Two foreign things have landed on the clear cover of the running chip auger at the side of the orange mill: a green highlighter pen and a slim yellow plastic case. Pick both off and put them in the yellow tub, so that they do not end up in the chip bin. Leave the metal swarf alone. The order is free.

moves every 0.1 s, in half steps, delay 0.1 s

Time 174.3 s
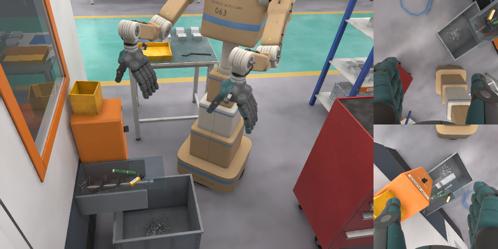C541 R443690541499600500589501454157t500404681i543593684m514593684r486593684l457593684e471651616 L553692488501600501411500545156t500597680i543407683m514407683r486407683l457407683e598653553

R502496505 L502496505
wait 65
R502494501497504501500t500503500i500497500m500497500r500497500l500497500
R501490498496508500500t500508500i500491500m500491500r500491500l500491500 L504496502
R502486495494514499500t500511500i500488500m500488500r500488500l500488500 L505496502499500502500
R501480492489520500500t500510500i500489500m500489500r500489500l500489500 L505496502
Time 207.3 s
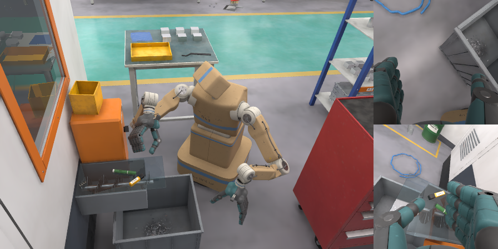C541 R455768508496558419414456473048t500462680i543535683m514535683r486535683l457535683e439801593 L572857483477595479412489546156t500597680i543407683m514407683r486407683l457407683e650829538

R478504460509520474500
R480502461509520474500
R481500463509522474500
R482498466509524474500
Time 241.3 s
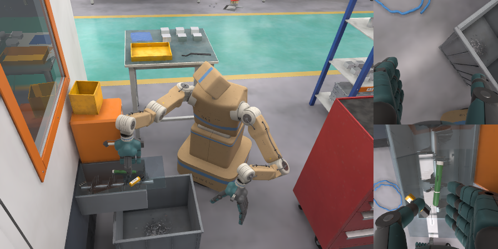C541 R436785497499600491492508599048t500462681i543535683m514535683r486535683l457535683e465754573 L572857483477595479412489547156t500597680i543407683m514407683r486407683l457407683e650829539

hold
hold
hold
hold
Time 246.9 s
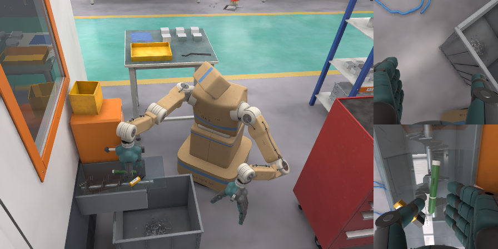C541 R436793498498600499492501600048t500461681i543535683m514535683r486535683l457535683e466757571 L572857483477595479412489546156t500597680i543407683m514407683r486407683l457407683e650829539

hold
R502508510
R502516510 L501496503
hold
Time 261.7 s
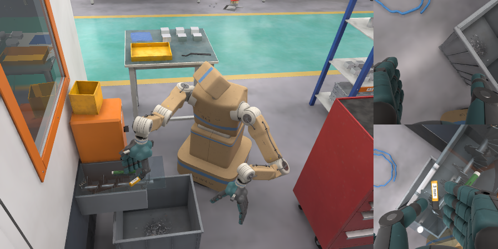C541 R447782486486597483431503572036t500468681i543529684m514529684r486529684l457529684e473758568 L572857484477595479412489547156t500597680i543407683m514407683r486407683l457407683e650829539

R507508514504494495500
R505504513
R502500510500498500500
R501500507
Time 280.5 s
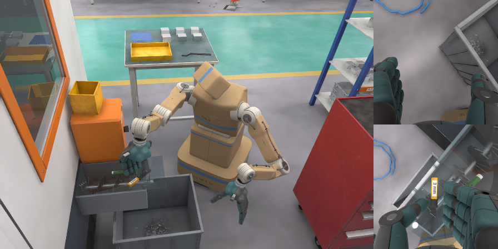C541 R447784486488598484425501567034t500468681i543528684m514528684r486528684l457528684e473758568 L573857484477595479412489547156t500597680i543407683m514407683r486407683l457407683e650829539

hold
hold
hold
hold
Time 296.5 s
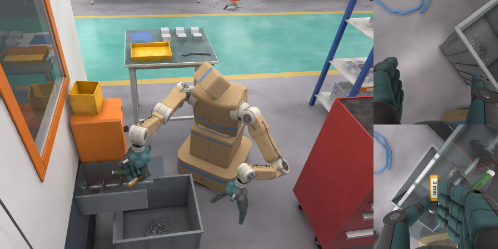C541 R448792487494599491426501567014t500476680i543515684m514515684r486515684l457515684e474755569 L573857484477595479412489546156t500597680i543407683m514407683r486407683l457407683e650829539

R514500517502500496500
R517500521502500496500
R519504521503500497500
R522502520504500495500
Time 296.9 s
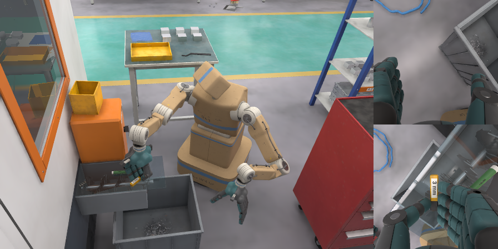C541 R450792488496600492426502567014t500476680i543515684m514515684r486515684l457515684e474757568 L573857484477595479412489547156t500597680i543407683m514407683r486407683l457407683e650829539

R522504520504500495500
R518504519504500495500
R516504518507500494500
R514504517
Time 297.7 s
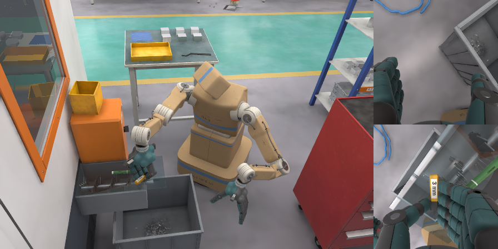C541 R456793491501600498426502568014t500476680i543515684m514515684r486515684l457515684e475756568 L573857484477595479412489546156t500597680i543407683m514407683r486407683l457407683e650830539

hold
hold
hold
hold
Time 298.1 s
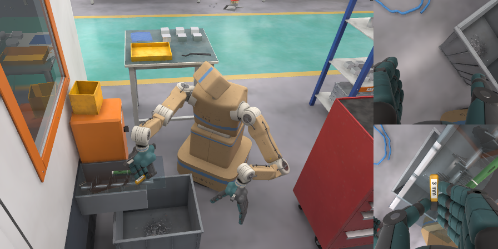C541 R456793491501600498426502568014t500476680i543515684m514515684r486515684l457515684e475757568 L573857484477595479412489546156t500597680i543407683m514407683r486407683l457407683e650830539

hold
hold
hold
hold
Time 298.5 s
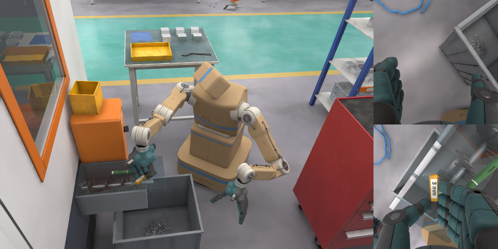C541 R456793491501600498426502568014t500476680i543515684m514515684r486515684l457515684e475757568 L573857484477595479412489547156t500597680i543407683m514407683r486407683l457407683e650829539

hold
hold
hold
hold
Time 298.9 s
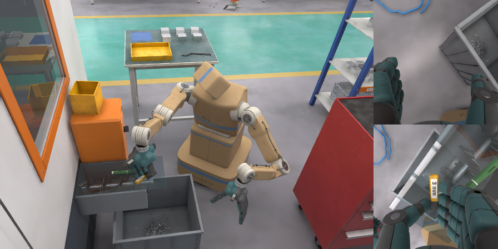C541 R456793491501600498426502568014t500476680i543515684m514515684r486515684l457515684e475757568 L573857484477595479412489547156t500597680i543407683m514407683r486407683l457407683e650829539

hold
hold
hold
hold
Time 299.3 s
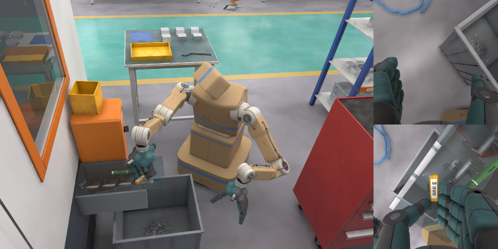C541 R456793491501600498426502568014t500476680i543515684m514515684r486515684l457515684e475757568 L573857484477595479412489546156t500597680i543407683m514407683r486407683l457407683e650829539

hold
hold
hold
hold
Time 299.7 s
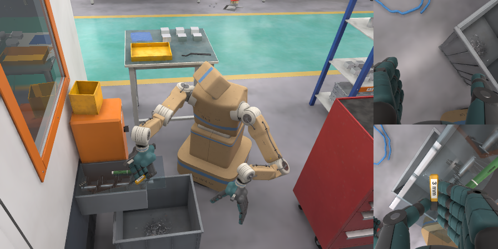C541 R456793491501600498426502568014t500476680i543515684m514515684r486515684l457515684e475757568 L573857484477595479412489546156t500597680i543407683m514407683r486407683l457407683e650829539

Rt500505499i500496499
hold
hold
hold
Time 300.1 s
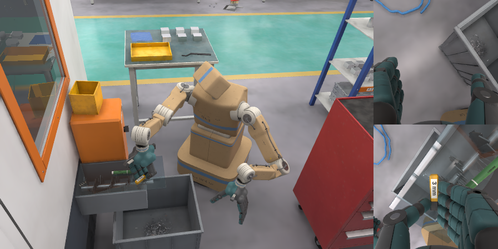C541 R456793491501600498426502568014t500476680i543515684m514515684r486515684l457515684e475757568 L573857484477595479412489546156t500597680i543407683m514407683r486407683l457407683e650829539

hold
hold
hold
hold
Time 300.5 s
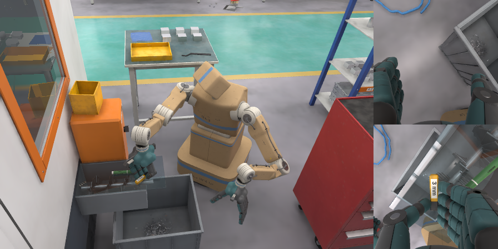C541 R456793491501600498426502568014t500476680i543515684m514515684r486515684l457515684e475757568 L573857484477595479412489547156t500597680i543407683m514407683r486407683l457407683e650829539

hold
hold
hold
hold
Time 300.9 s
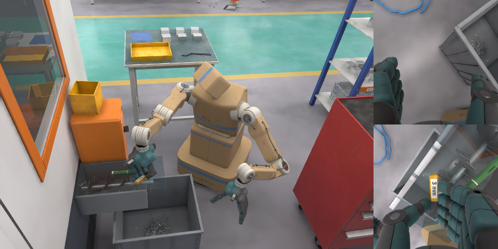C541 R456793491501600498426502568014t500476680i543515684m514515684r486515684l457515684e475757568 L573857484477595479412489546156t500597680i543407683m514407683r486407683l457407683e650830539

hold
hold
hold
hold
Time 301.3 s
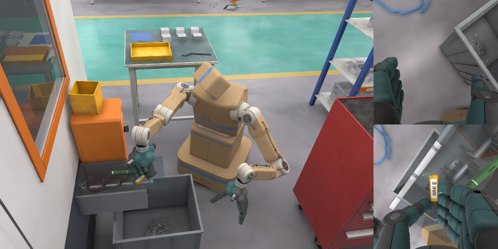C541 R456793491501600498426502568014t500476680i543515684m514515684r486515684l457515684e475757568 L573857484477595479412489546156t500597680i543407683m514407683r486407683l457407683e650830539

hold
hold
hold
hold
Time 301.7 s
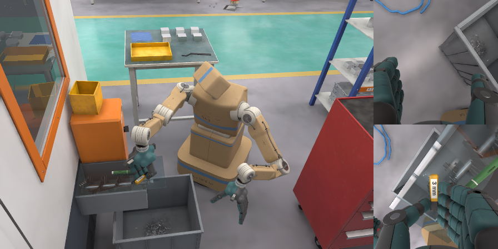C541 R456793491501600498426502568014t500476680i543515684m514515684r486515684l457515684e475757568 L573857484477595479412489546156t500597680i543407683m514407683r486407683l457407683e650830539

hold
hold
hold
R502500510
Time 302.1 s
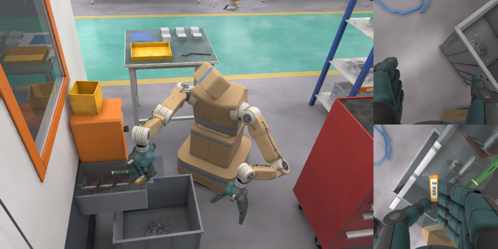C541 R456793491501600498426502568014t500476680i543515684m514515684r486515684l457515684e475757568 L573857484477595479412489546156t500597680i543407683m514407683r486407683l457407683e650829539

hold
hold
hold
hold
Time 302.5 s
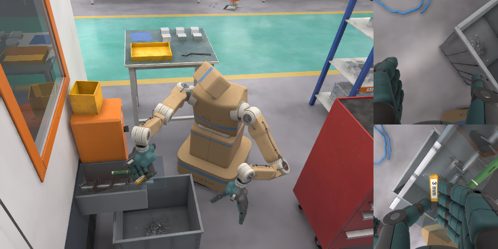C541 R456793491501600498426502568014t500476680i543515684m514515684r486515684l457515684e476755568 L573857484477595479412489547156t500597680i543407683m514407683r486407683l457407683e650830539

hold
hold
hold
Rt500504499m500498499r500498499l500498499
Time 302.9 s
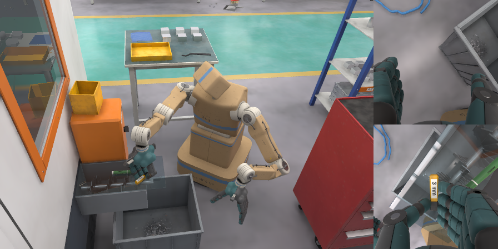C541 R456793491501600498426502568014t500476680i543515684m514515684r486515684l457515684e476755568 L573857484477595479412489546156t500597680i543407683m514407683r486407683l457407683e650830539

Rt500501500i500499500m500499500r500499500l500499500
Rt500499500i500501500m500501500r500501500l500501500
Rt500498500i500502500m500502500r500502500l500502500
Rt500498500i500502500m500502500r500502500l500502500
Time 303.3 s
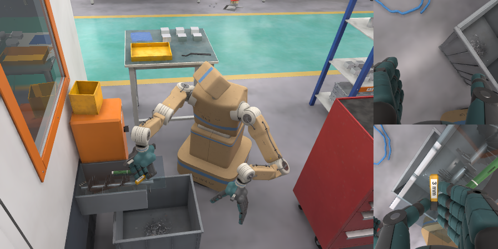C541 R456793491501600498426502567016t500475681i543516684m514516684r486516684l457516684e476755568 L573857484477595479412489547156t500597680i543407683m514407683r486407683l457407683e650830539

Rt500497500i500503500m500503500r500503500l500503500
Rt500497500i500503500m500503500r500503500l500503500
Rt500498500i500504500m500504500r500504500l500504500
Rt500501500i500504500m500504500r500504500l500504500
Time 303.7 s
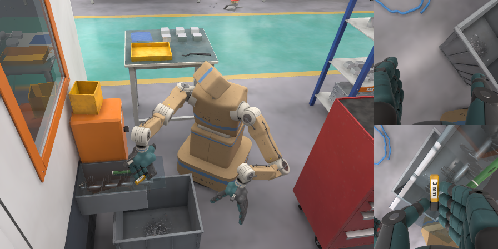C541 R456793491501600498426502567020t500473681i543519684m514519684r486519684l457519684e476755568 L573857484477595479412489546156t500597680i543407683m514407683r486407683l457407683e650829539

Rt500503500
hold
R503502512
R503506512
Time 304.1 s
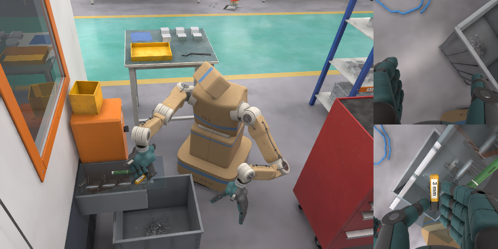C541 R456793491501600498426502567023t500474681i543522684m514522684r486522684l457522684e475756568 L573857484477595479412489547156t500597680i543407683m514407683r486407683l457407683e650829539

R503508512
R501506512
R502498510
R502498510
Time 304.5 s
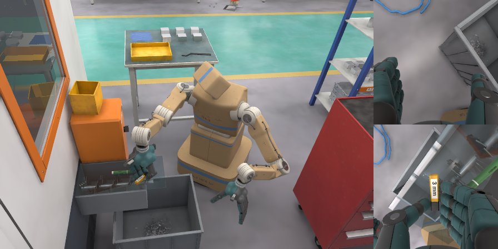C541 R456793491501600498426502567022t500475681i543522684m514522684r486522684l457522684e475756568 L573857484477595479412489547156t500597680i543407683m514407683r486407683l457407683e650830539

hold
R501500512
hold
hold
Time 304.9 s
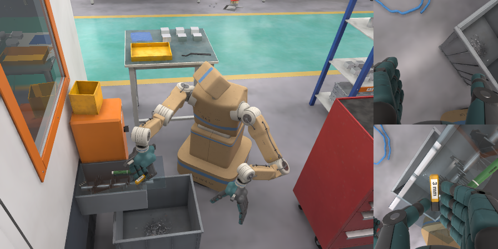C541 R456793491501600498426502567022t500475681i543522684m514522684r486522684l457522684e475757568 L573857484477595479412489546156t500597680i543407683m514407683r486407683l457407683e650829539

hold
R501500512t500504500i500496500m500496500r500496500l500496500
Rt500506500i500494500m500494500r500494500l500494500
hold
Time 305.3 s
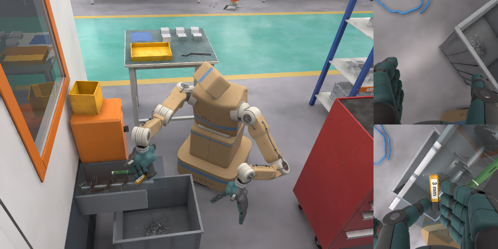C541 R456793491501600498426502568019t500476681i543521684m514521684r486521684l457521684e475757568 L573857484477595479412489547156t500597680i543407683m514407683r486407683l457407683e650829539

Rt500501500i500494500m500494500r500499500l500494500
Ri500493499m500499499l500494499
Rl500493499
R504502511t500501499i500493499l500493499
